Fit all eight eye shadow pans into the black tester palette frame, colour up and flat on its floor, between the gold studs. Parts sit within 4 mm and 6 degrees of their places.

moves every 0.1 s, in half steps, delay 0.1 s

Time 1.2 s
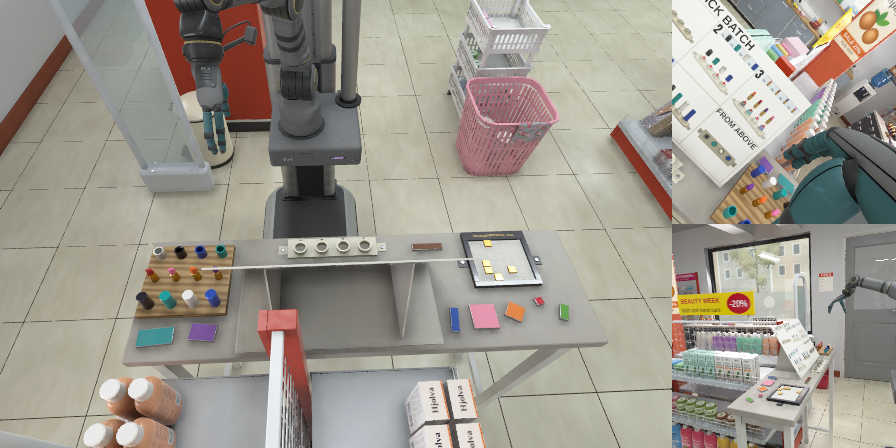C553 R448614392500600500505500400081t513490603i518589604m503590605e467597486

hold
Rm500499500
Ri498500500m500484499
Ri496500500m500463488
Ri496500500m501453468
Ri497500500m502464463
Rm501483472
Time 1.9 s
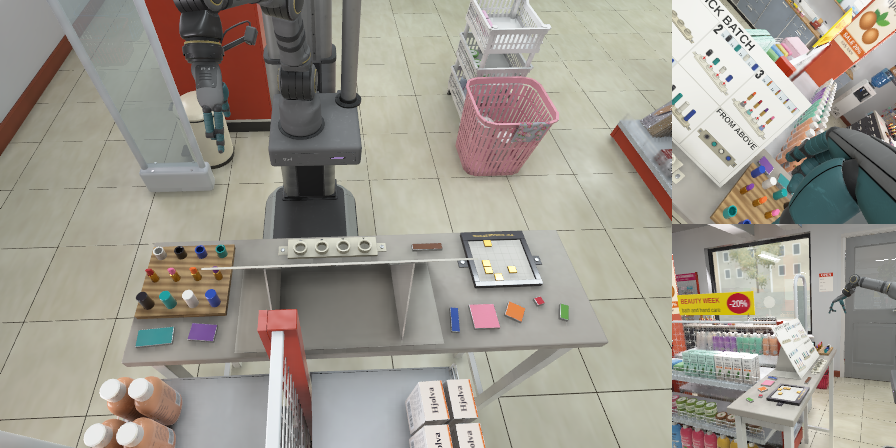C553 R448614392500600500505500400065t513490603i514589604m504546585e467597486

Rm501496488
Rm500498494
Rm500500496
Rm500500497 B502497500
B507491500
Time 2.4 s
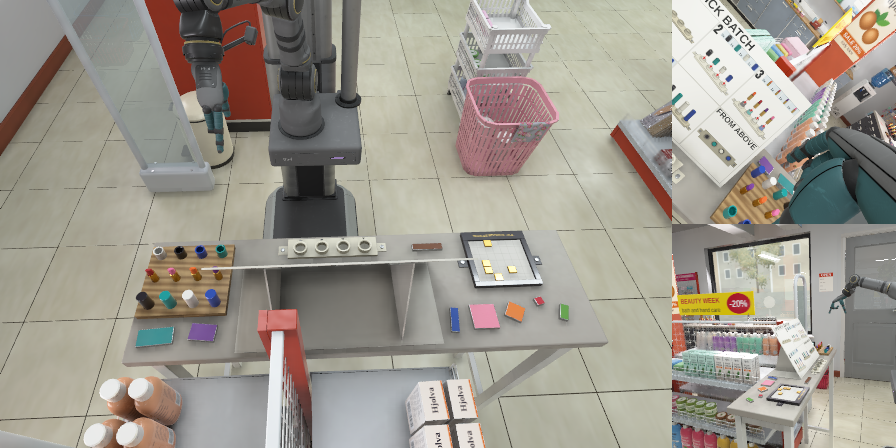C553 R448614392500600500505500400061t513489603i513589604m505536563e467597486

B514481500
R496502495 B521472500
B527463500
B532457500
B536451500
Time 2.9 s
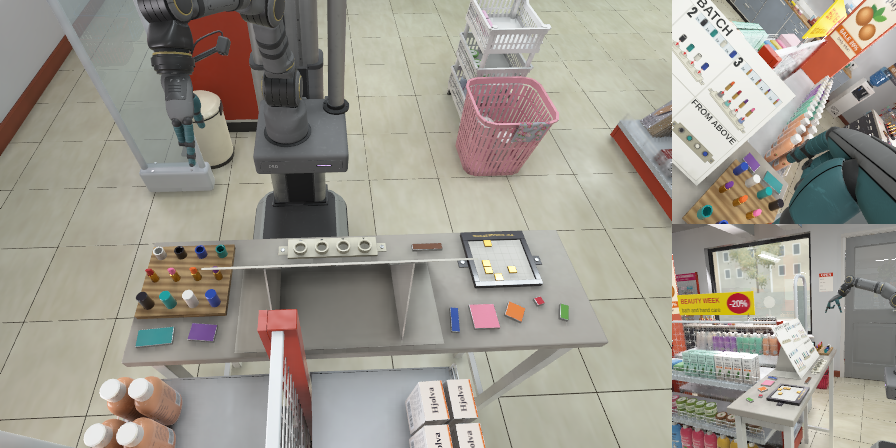C553 R435614381500600500505500400061t513489603i513589604m505537563e456597477

B539447500
B541445500
B541446500
B540447501
B537451501
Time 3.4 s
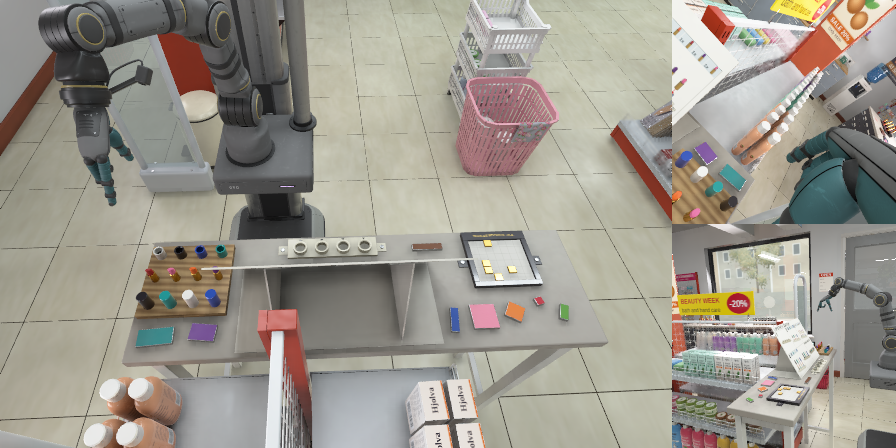C553 R408614359500600500505500400061t513489603i513589604m505537563e430597456

B533456500
B528463500
B522470500
B515479500
B508489500
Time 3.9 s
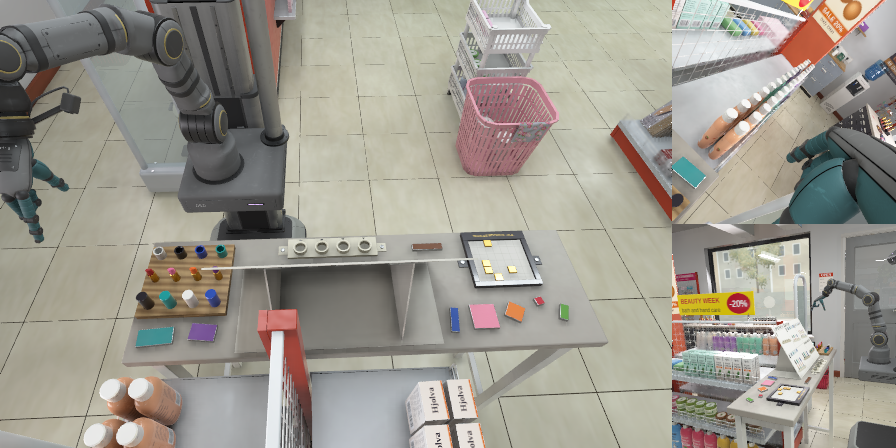C553 R389614343500600500505500400061t513489603i513589604m505537563e410597439

hold
hold
hold
hold
R501502498
R512514496500498500500t500505501i500496501
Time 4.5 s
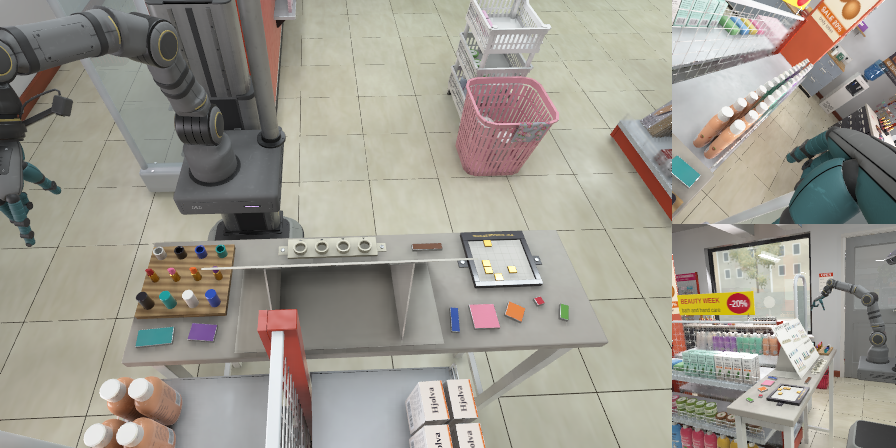C553 R388614342500600500505500400061t513489603i513589604m505537563e407597436

R525530489500494500500
R536548482500484500500t500505501i500495501
R545558480500470500500t500503501
R547562480500460500500t500511502i500489502m500500499
R547562480500454500500t500502500i500497500m501500500
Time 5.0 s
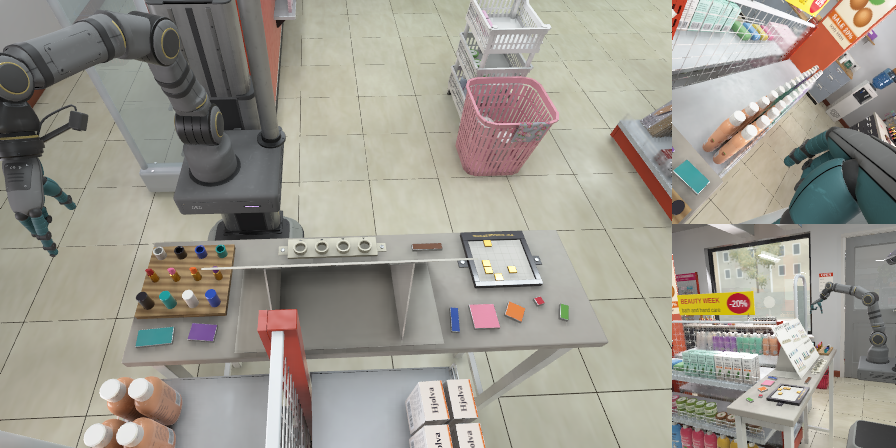C553 R393621340500600500514500401052t513495605i513583605m505537563e408596437

R547562480500454500500t500506501i500493501m500500499
R548562478500452500500t500516500i500483500m500500498
R550562479501452498500t500499500i499500500m499500500
R547562480501452498500t500507500i500493500m500500499
R547562480501452498500t500490498i500512498m500500501
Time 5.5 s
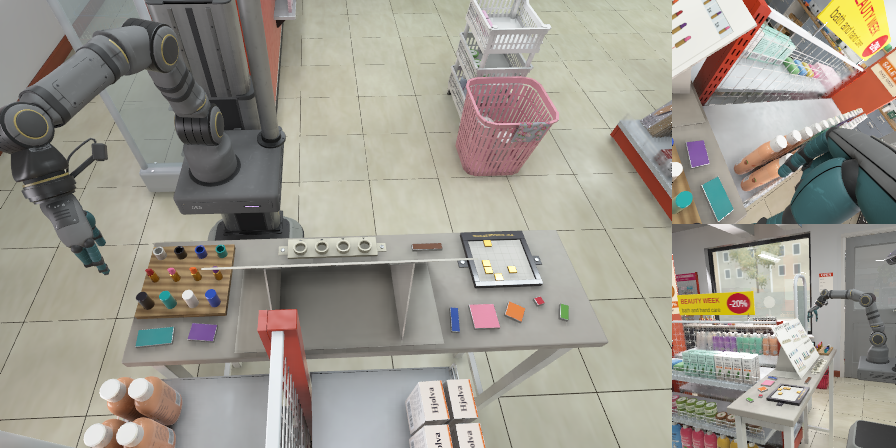C553 R404635335499600500547500412031t513508606i513568607m505537561e408598432

R547560480498452499500i500509499m500500501
R550560479498454499500
R549562481500454500500
R549562481500452500500t500499500
R547562480500452500500
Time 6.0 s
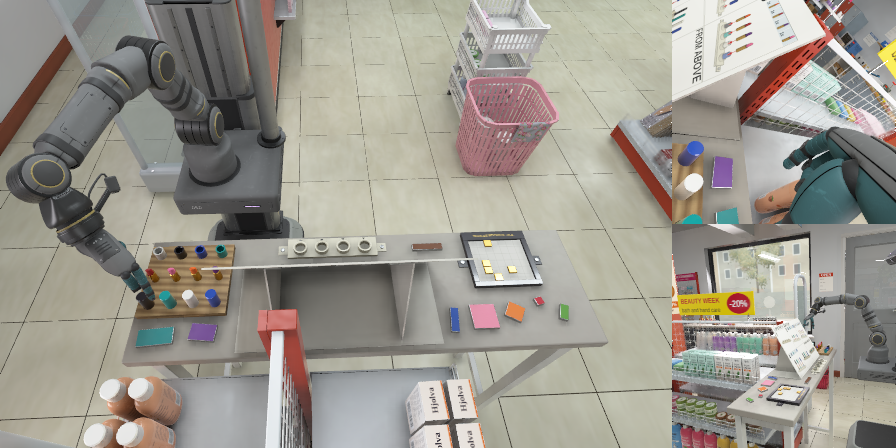C553 R415648331500600500575500434047t513499604i513580606m505537562e407602423

R547562480500452500500
R549562481500454500500
R547562480501454498500
R545564483499454497500
R538568483498454499500
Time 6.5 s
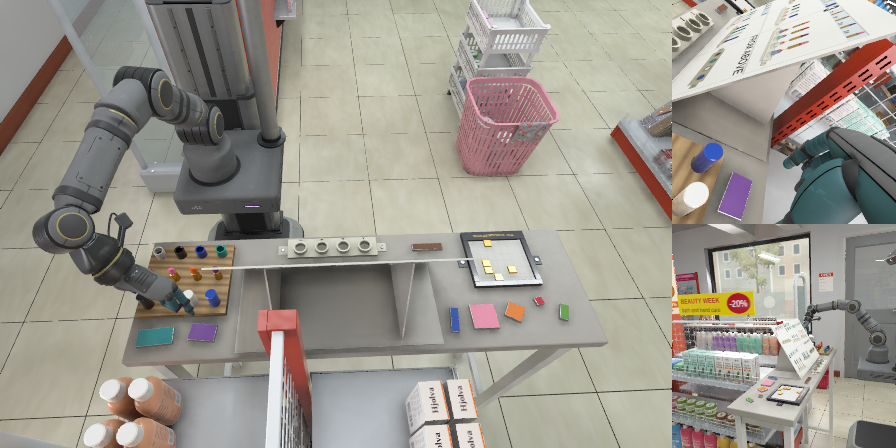C553 R426662327499600500594501466047t513498604i513581606m505537562e407610410

R532570486498456499500
R521566492500468500500
R510558495500482500500
R504536498
hold
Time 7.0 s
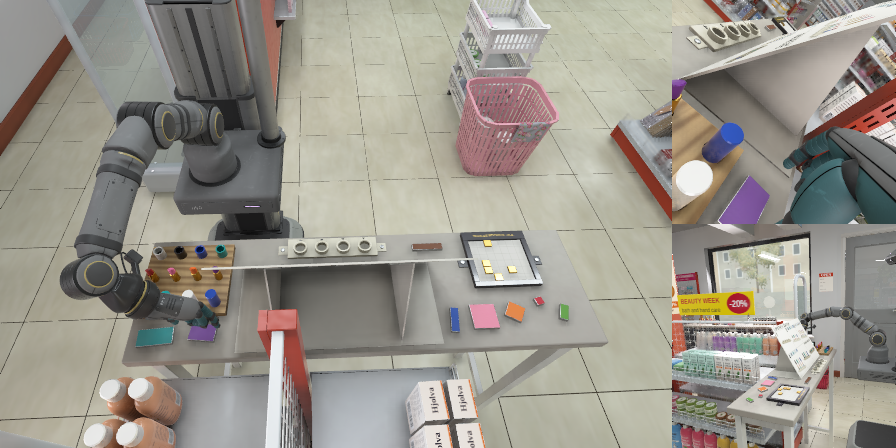C553 R433677324500600500600500493047t513499604i513581606m505537562e408620400

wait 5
R497498501
hold
hold
hold
R500508500
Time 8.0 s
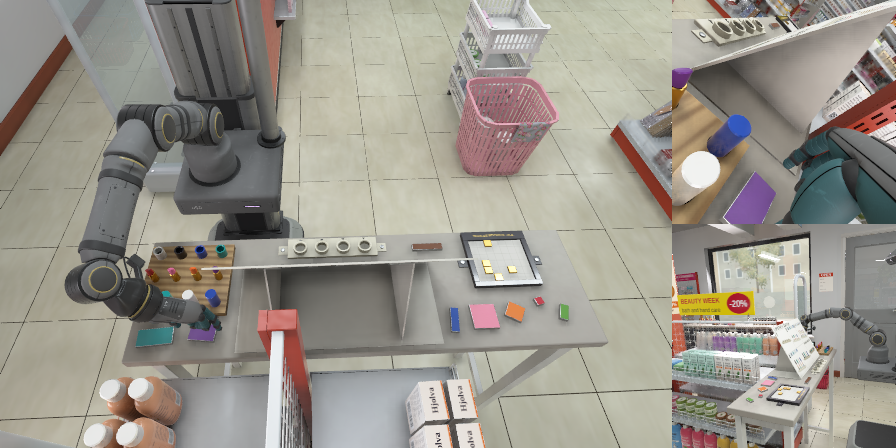C553 R433679324500600500600500494047t513499604i513581606m505537562e408621400

R500520500
R500528500
R500528500
R500524500
R499518497
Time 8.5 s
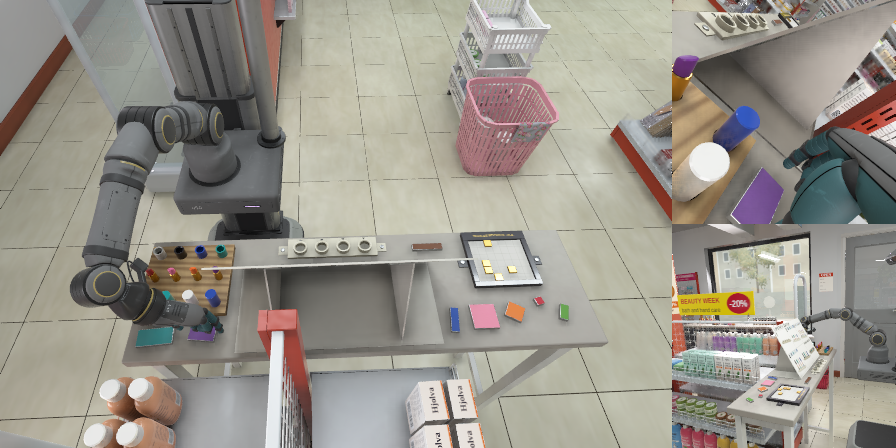C553 R433683324500600500600500494047t513499604i513581606m505537562e408621399

R498512499
hold
hold
R500498500
hold
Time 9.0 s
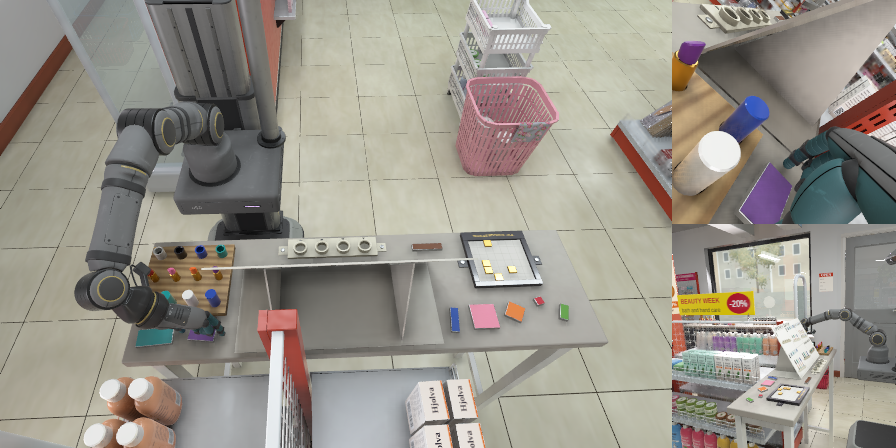C553 R433686324500600500600500494047t513499604i513581606m505537562e407622399

hold
R500502500
hold
R498504499
R497504501
R497506501
R499506502
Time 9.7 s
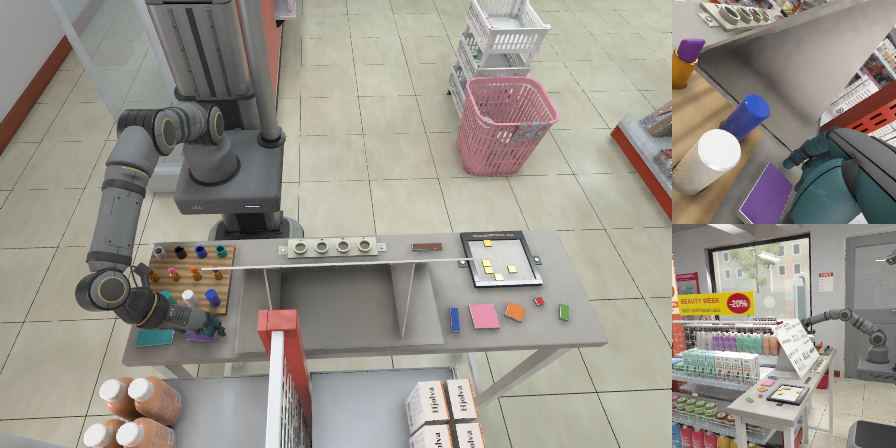C553 R433686324500600500600500494047t513499604i513581606m505537562e407622399

R500504500
R500504500
R500504500
R500506500
R500500500
hold
Ri500499499
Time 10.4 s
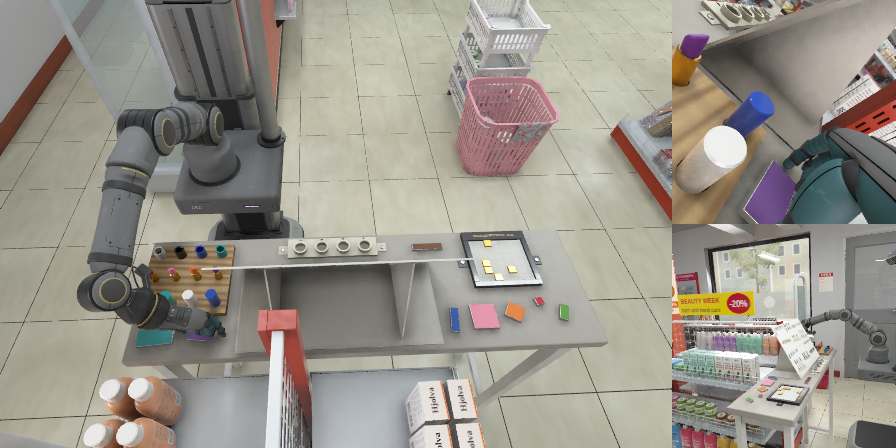C553 R433687324500600500600500494048t513498604i512580606m505537562e407622399

R498500499
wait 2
R498498499
R500496500i500501501
hold
R499496502
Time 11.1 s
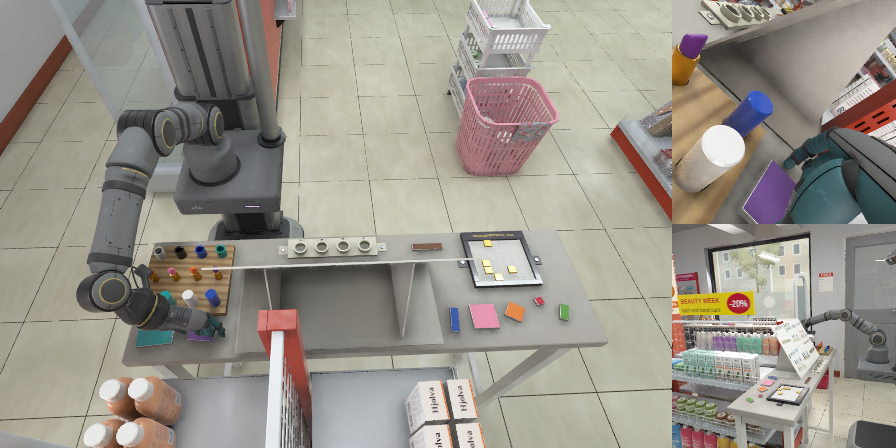C553 R433687324500600500600500494047t513498604i512580605m505537562e407623398

hold
Rt500503500i500498500
Rt500505500i500496500
Rt500505500
Rt500505500i500497500
Rt500504500i500497500
Rt500504500i500497500
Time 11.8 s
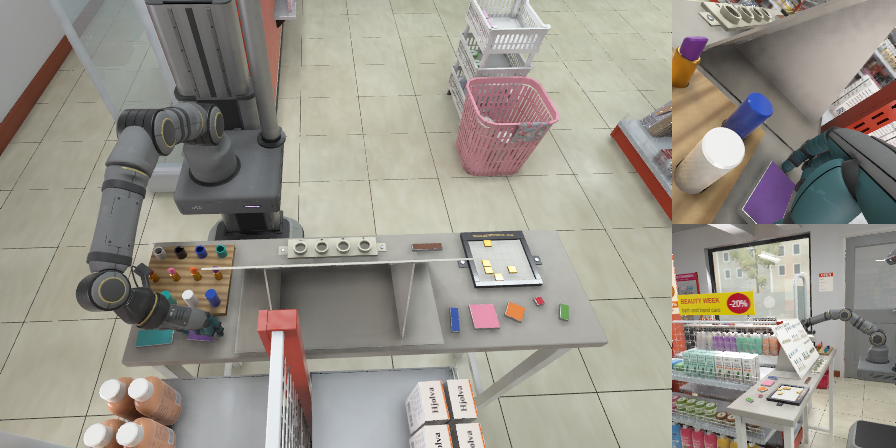C553 R433687324500600500600500494038t513505605i513576606m505537562e407622399

Rt500504500i500497500
Ri500497500
Rt500503500i500496500
Rt500503500
Rt500501500i500499500
Rt500504500i500497500m500500498
R500496500m500500497
R500486500t500505500i500496500
R500470500i500495500m500500497
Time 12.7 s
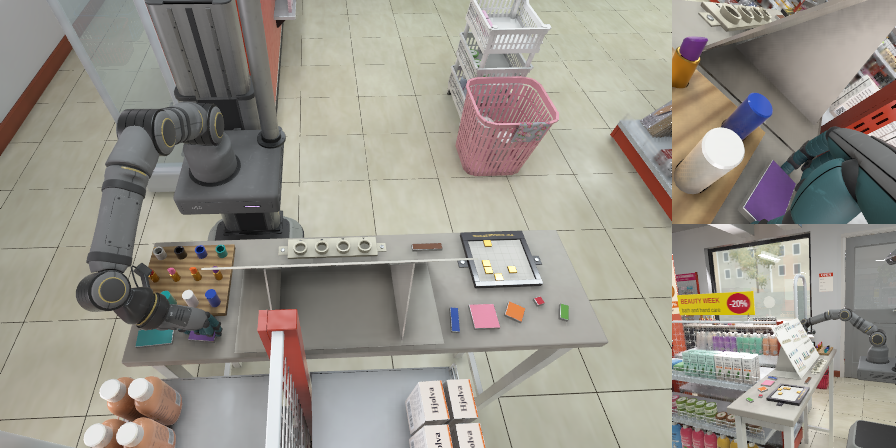C553 R433686324500600500600500494033t513509605i512572606m505537560e407622399

R498444499500506500500
R497422501500514500500i501495500m500500498
R489400507500524500500
R474390520500530500500
R447408541501534498500
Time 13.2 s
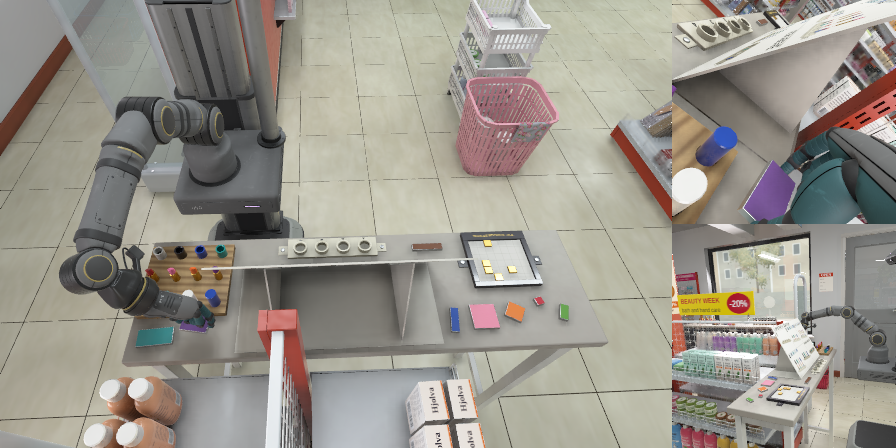C553 R432672324500600500599500485032t513509605i513571606m505537557e408618402

R422436560501536498500
R402464574501536498500
R394478579500536500500
R393486580502536501500
R391488579502536501500
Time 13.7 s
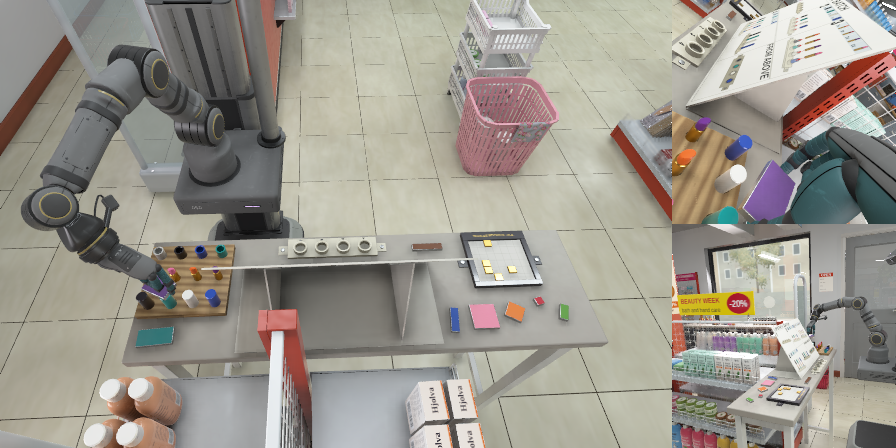C553 R414660338501600499591499458032t513509605i513571606m505537557e404603420

R391490579502536501500
R391490579502536501500
R397490578502534501500
R406490572502532501500
R423492559502522501500
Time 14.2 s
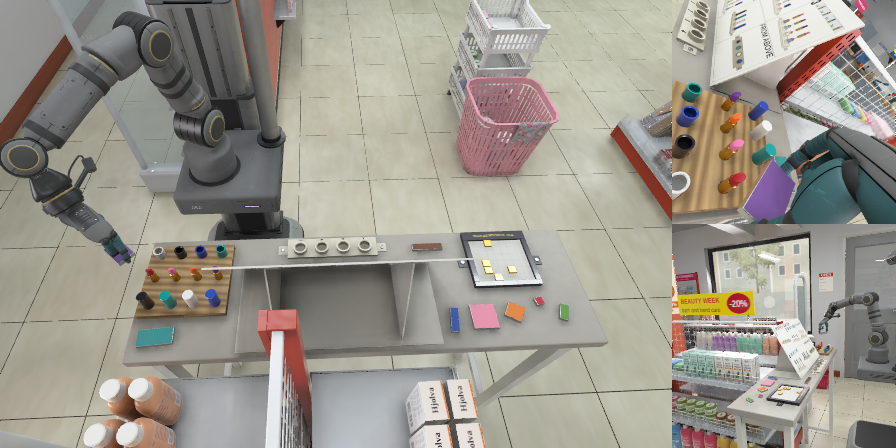C553 R390658355500600499576500435032t513509605i513571606m505537557e404597437

R438494544502512501500
R463496527
hold
hold
R498500499
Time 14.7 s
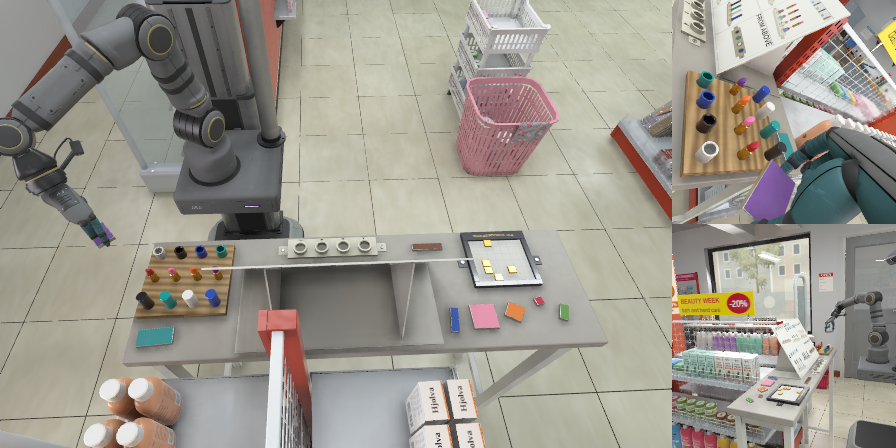C553 R380657363500600500571500429032t513509605i513571606m505537557e404596442

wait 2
B500503500
Rt501505500m500500499 B500507500
B500513500
B500519500
B500525500
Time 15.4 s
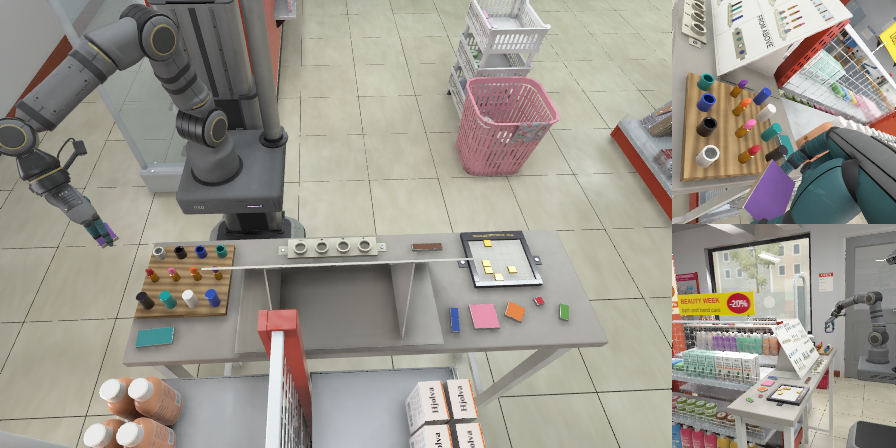C553 R383657363500600500571500430032t513509605i513571606m505537556e407596442

B500530500
B500535500
B500540499
B500545499
B499549500
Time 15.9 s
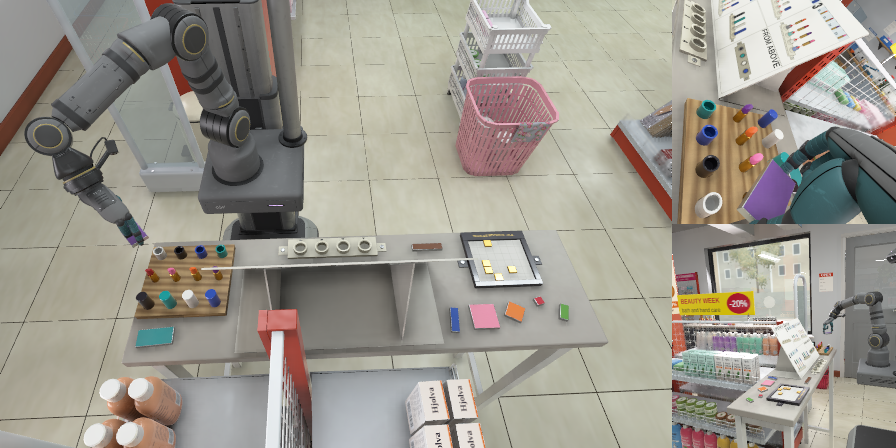C553 R399657364500600500571500430032t513509605i513571606m505537556e423596443

B499554500
B500558500
B500561499
B500564499
B500567499
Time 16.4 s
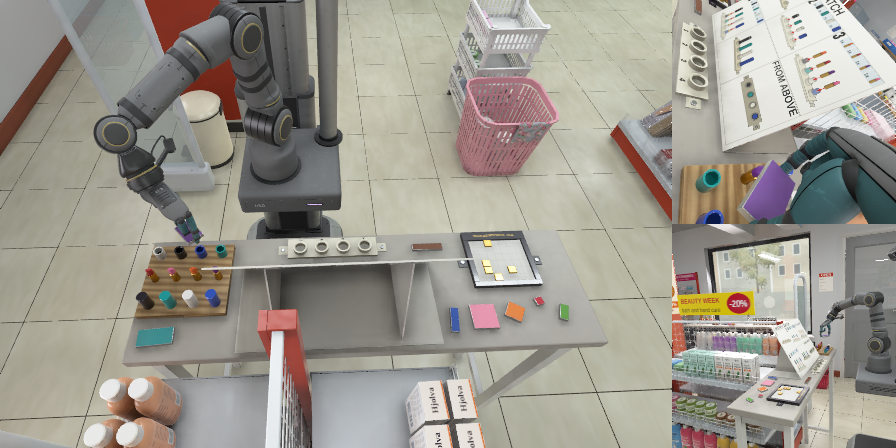C553 R428657366500600500571500429032t513509605i513571606m505537556e452596445

B500570500
B499573500
B499575500
B500576499
B500576499
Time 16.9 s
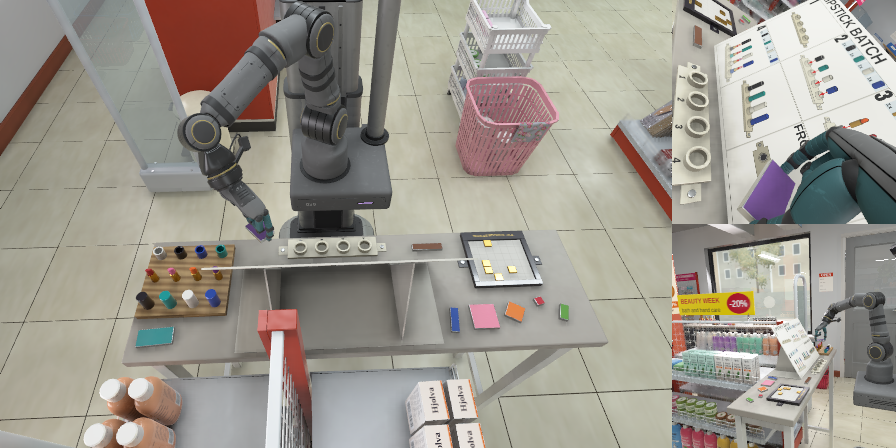C553 R464657368500600500571500429032t513509605i513571606m505537556e488596447

B500577499
B499577500
B499577500
B500577499
B500576499
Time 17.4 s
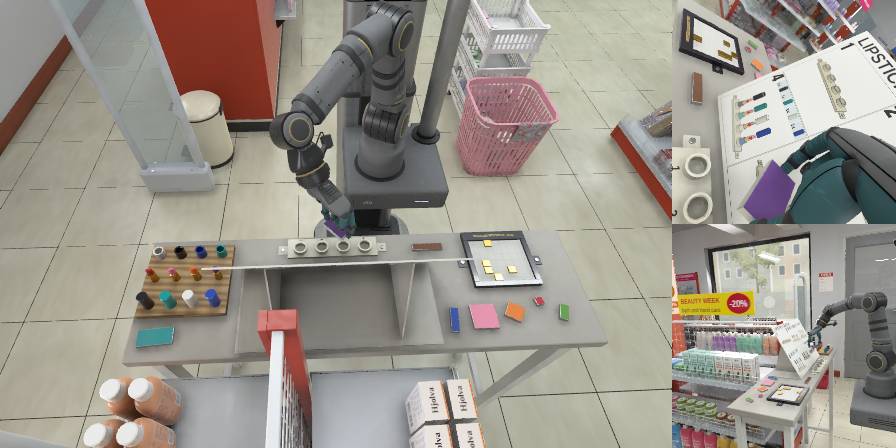C553 R504657370500600500571500429032t513509605i513571606m505537556e529596449

B500574499
B499572500
B500570500
B500567500
R499500497 B500564499
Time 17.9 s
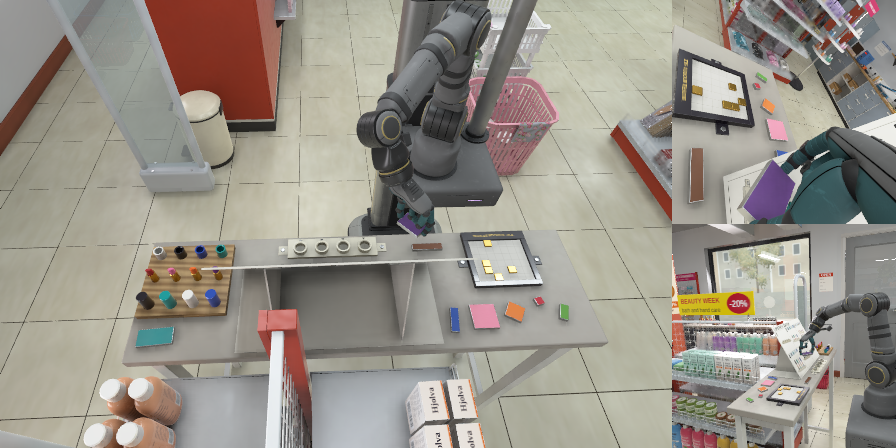C553 R543657372500600500570500429032t513509605i513571606m505537556e567596451

B499560499
B499557499
B500553500
B500548500
B500543500
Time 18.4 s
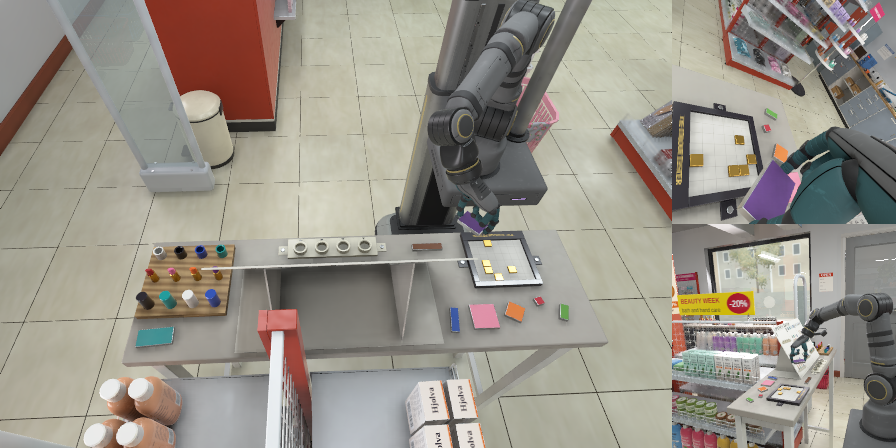C553 R574657374499600500570500429032t513509605i513571606m505537556e598596452

B500539500
B500534500
B500529499
B500524499
B500518500
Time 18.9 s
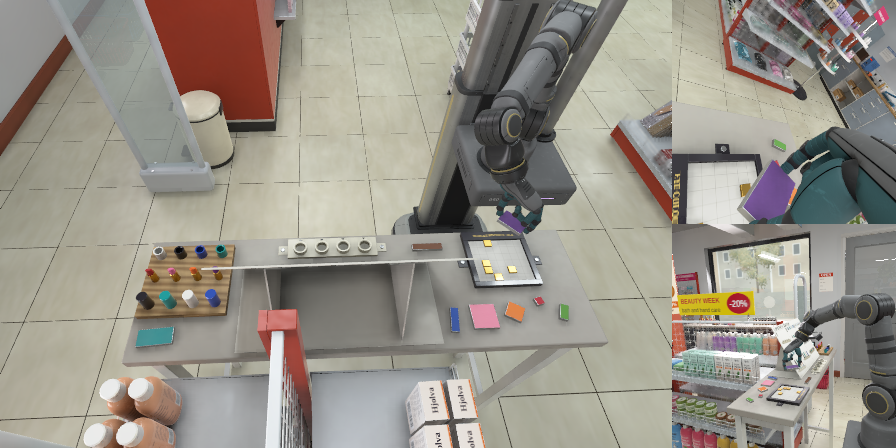C553 R593657374499600500570500429032t513509605i513571606m505537556e618596453

B500512500
B500506500
hold
hold
R487514499500504500500
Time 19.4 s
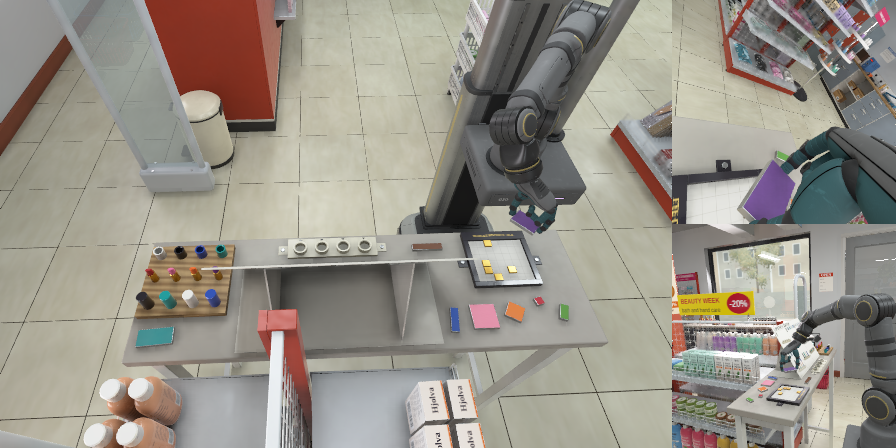C553 R599657375499600500570500429032t513509605i513571606m505537556e623596453

R478528498500510500500
R469540500500522500500
R468540499500532500500
R467542501500540500500
R467540501500542500500
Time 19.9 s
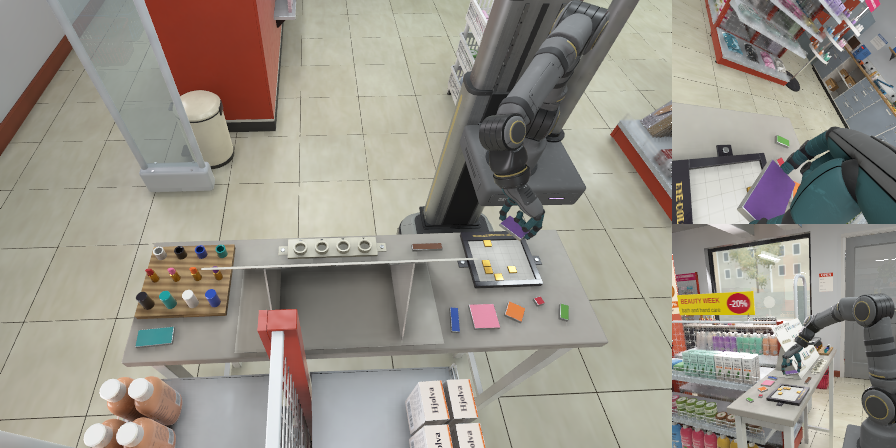C553 R594663375500600500562500422032t513509605i513571606m505537556e622596453

R468540499500544500500
R469540500499544502500
R469542500499544502500
R469542500499544502500
R472544500500544500500
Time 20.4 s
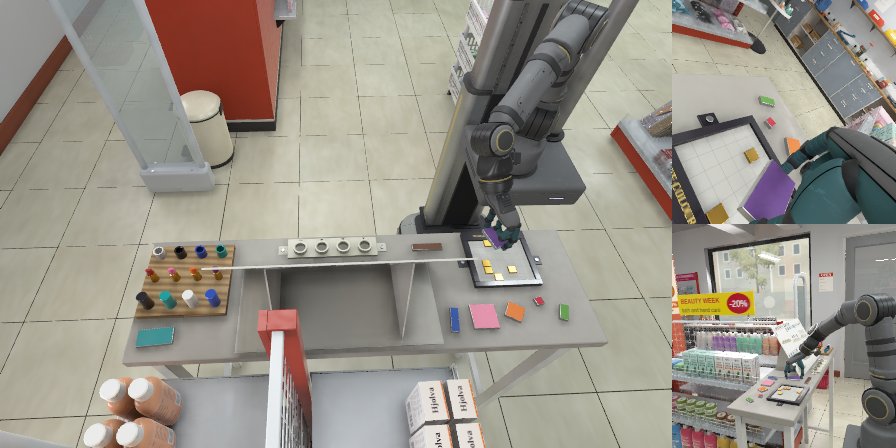C553 R587672375500600500533500406032t513509605i513571606m505537556e623596454

R477544500500542500500
R484542500500530500500
R491534499500518500500
R496522500
hold
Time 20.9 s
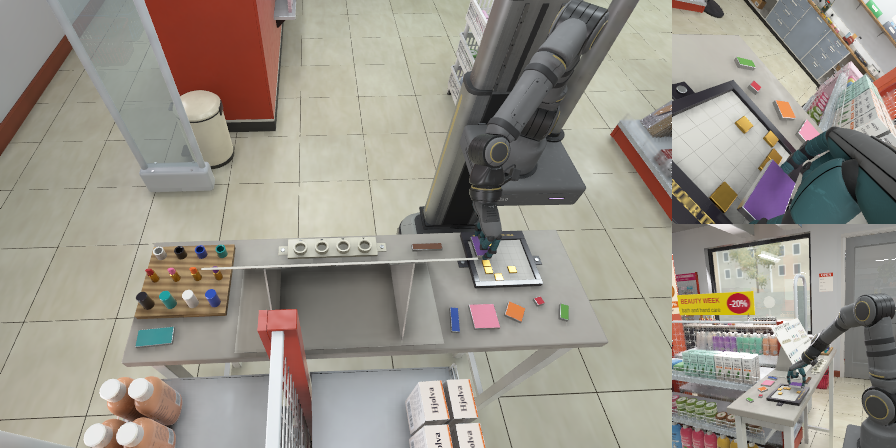C553 R583681375500600500507500400032t513509605i513571606m505537556e622596453

hold
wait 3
R499500497
R500500496
hold
hold
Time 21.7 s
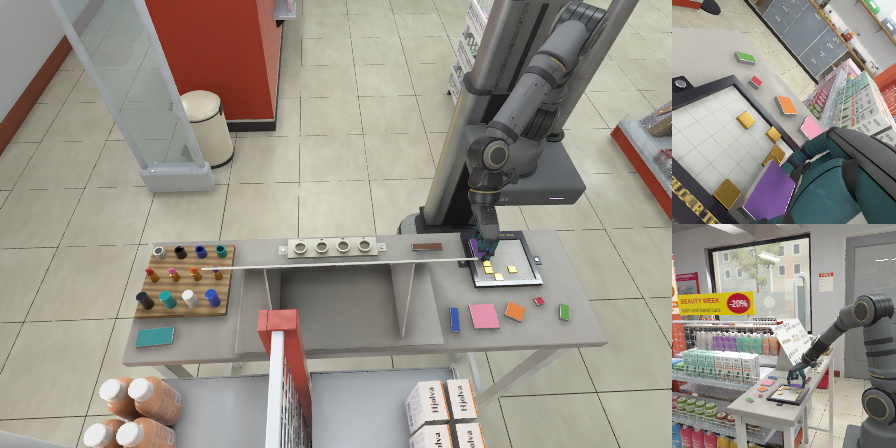C553 R582682375500600500506500400032t513509605i513571606m505537556e622596452

hold
R501500503
R501502505499502502500
hold
R501504503
R500506500
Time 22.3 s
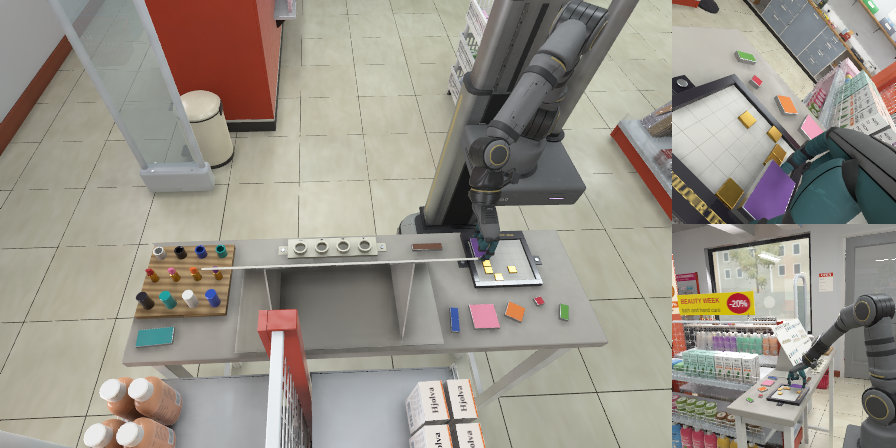C553 R583683375499600500505500400032t513509605i513571606m505537556e622596453

R500506500
hold
R498502499
hold
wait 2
R501500498
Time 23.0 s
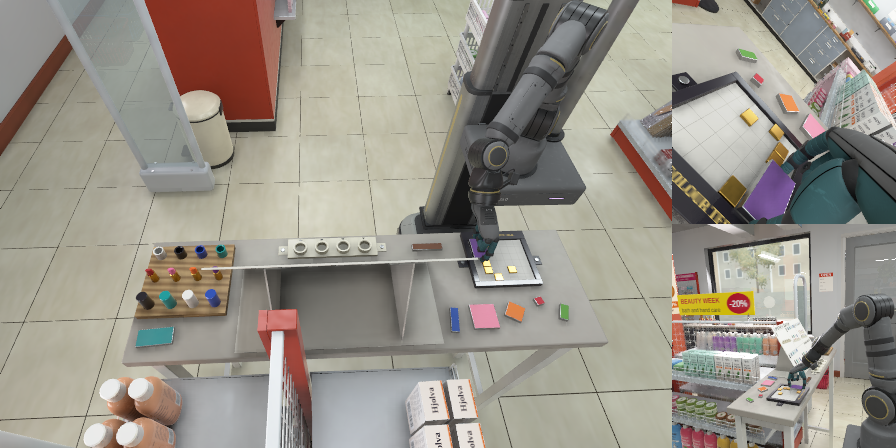C553 R583684375499600500505500400032t514509605i513571606m505537556e622596452

hold
hold
R500502500502498501500
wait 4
Rt500502500i500498500
Rt500499500i500499500
Ri500501500
Rt500498500i500502500
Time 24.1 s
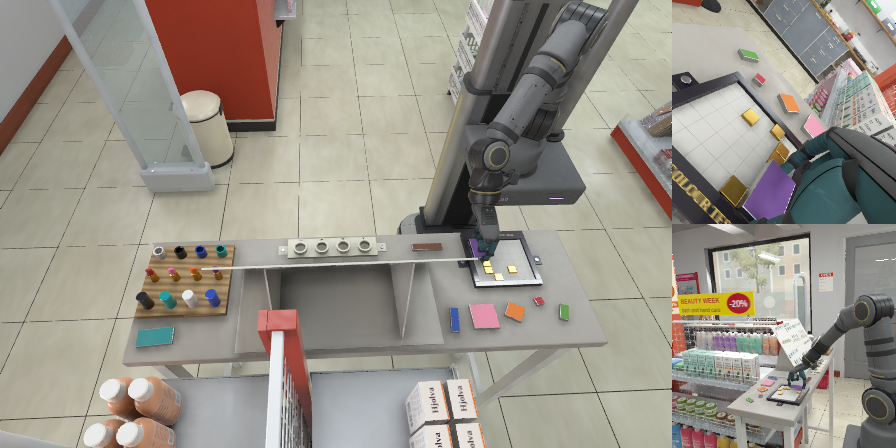C553 R583684375499600500506500400033t513509605i513572605m505537556e622596452

Rt500498500i500503500
Rt500497500i500504500
Rt500497500i500504500
Rt500497500
Ri500502500
hold
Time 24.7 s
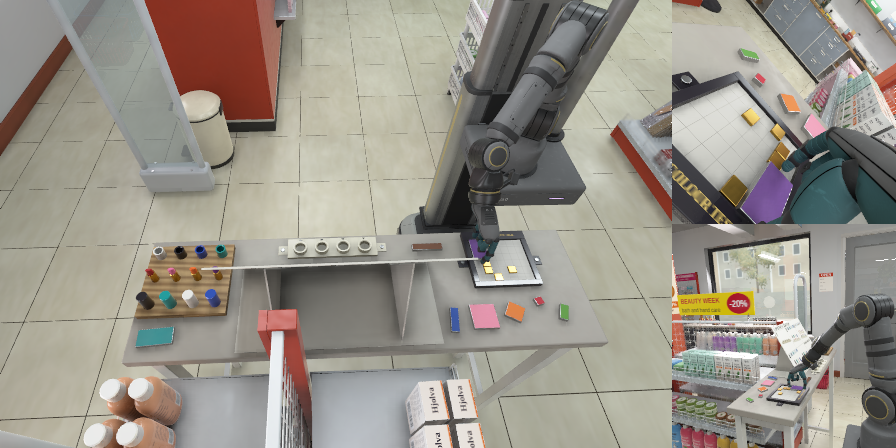C553 R583684376499600500506500400039t513505605i513577606m505537556e622596452

hold
Rt499497500i500499500m500500506
Rt499502500i500497500
Rt500504500i500496500m500500502
R500492496t500504500m500500499
R500476493t500501500i500499500m500500499
R497464475t500496500i500502500m500500502
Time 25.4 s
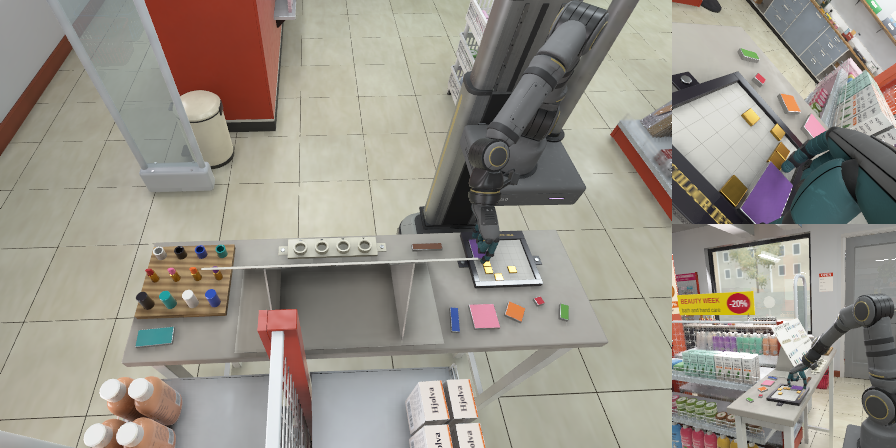C553 R583684375499600500506500400036t513506605i513574605m505537560e622596452

R493462446t500495500i500503500
R488470416
R488484392498502499500
R486494380498502499500i500501500
R485500374
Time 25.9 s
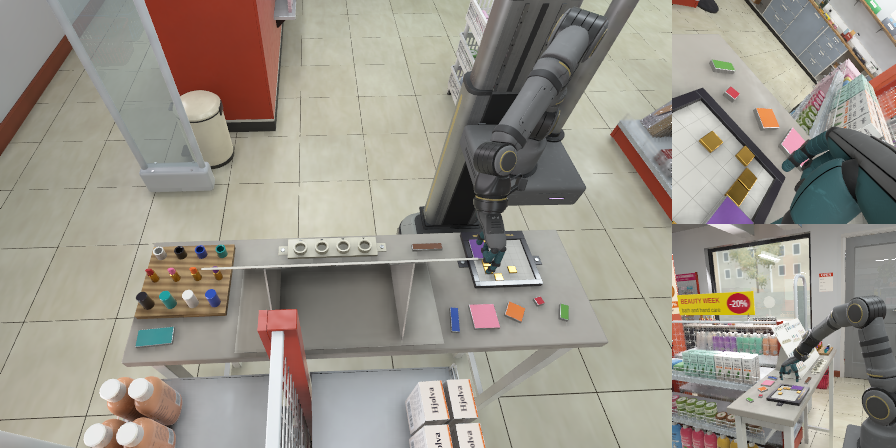C553 R581677363499600501506501400042t513502605i513576606m505536562e620598446

R483504380500502500500
R486510391
R491520415
R494528445
R496528472
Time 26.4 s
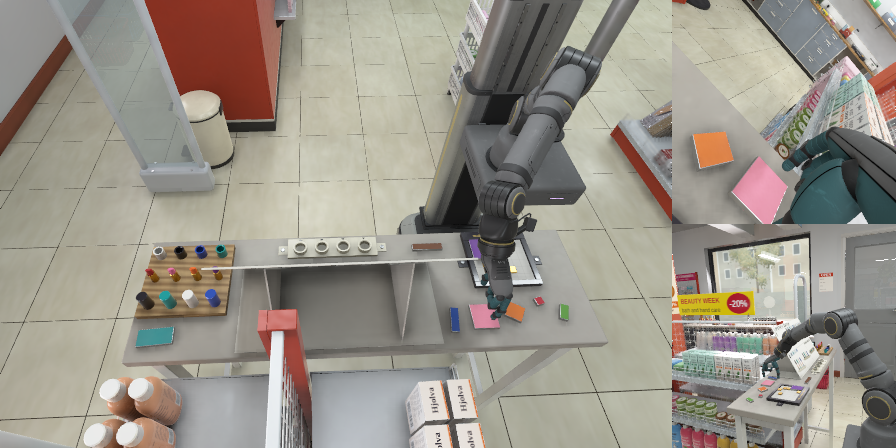C553 R578678338500600501505501400043t513501605i513577606m505537562e615608427

R497518489
hold
hold
hold
hold
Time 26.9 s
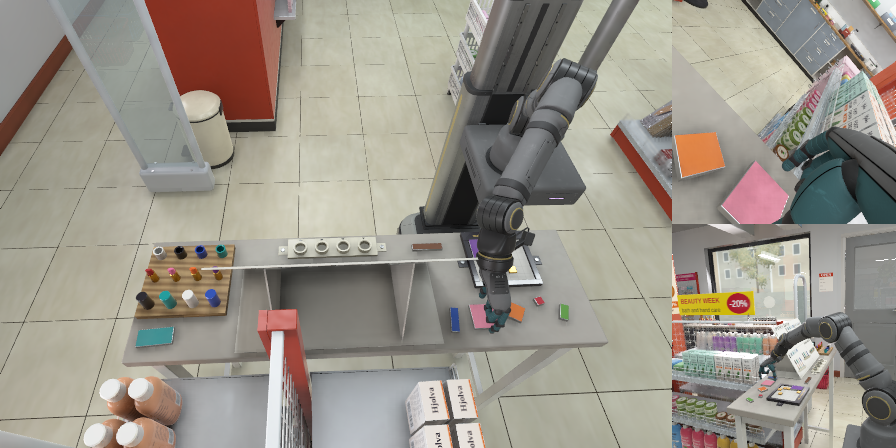C553 R578682335499600501505501400043t513501605i513577606m505537562e613611424

hold
hold
hold
R499500502
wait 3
R500512500
R500522500
R501528498
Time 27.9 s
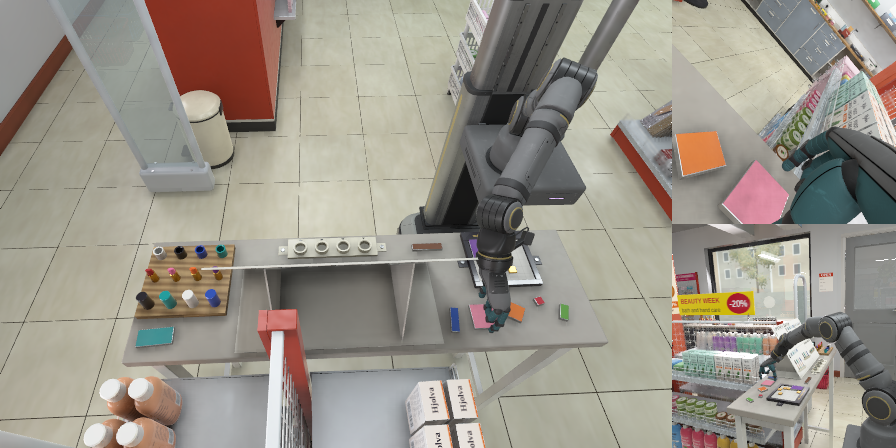C553 R578682335499600500505500400043t513501605i513577606m505537562e613611424

R499522497
R498514499
hold
hold
hold
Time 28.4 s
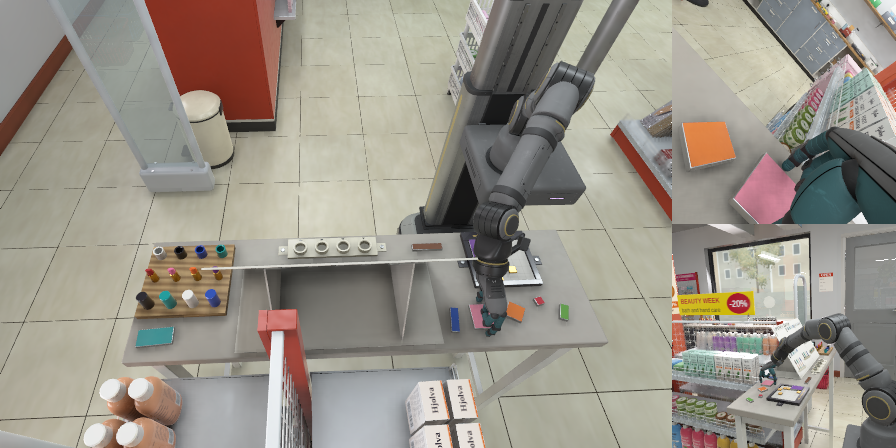C553 R578687335499600501505501400043t513501605i513577606m505537562e612612423

Rt500501500i500498500
Rt500503500i500496500
hold
Rt500503500i500496500
Rt500503500i500496500
Ri500496500
Rt500503500i500495500
Rt500503500
Ri500495500
R500500500t500501500i500497500
R500498500t500503500i500495500m500500498
R500486500t500504500i501495500m500500497
R503472502
